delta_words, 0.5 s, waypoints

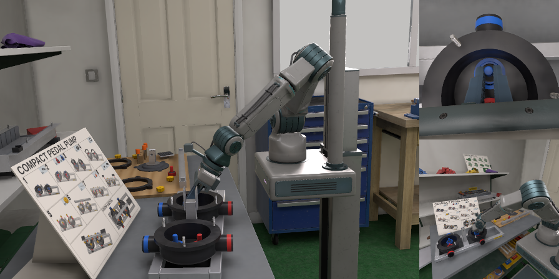R -86 469 1225, -57 82 -2, -1 1 100, 11. Base. Camera 1399, -1 22 98, 100 4 0

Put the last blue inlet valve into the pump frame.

R left 1 down 2 tipaway 1 tipright 1 close 11 B500500500
